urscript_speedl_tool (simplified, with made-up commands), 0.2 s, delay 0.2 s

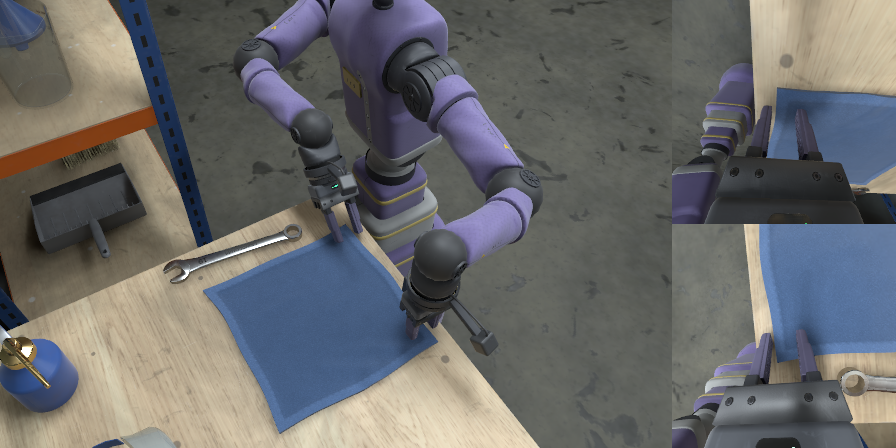R 19 738 581, 32 79 -53, -86 0 -52, 27. L 128 740 405, 0 100 0, -86 0 -51, 27. Camera 1661, 0 78 63, 100 0 0

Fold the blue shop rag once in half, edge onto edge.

right: speedl(in_tool([-0.014, -0.004, 0.016, 0.00, 0.00, 0.00]), a=5)
right: rq_move(152)
left: speedl(in_tool([-0.006, -0.001, 0.021, 0.00, 0.00, 0.00]), a=5)
left: rq_move(154)
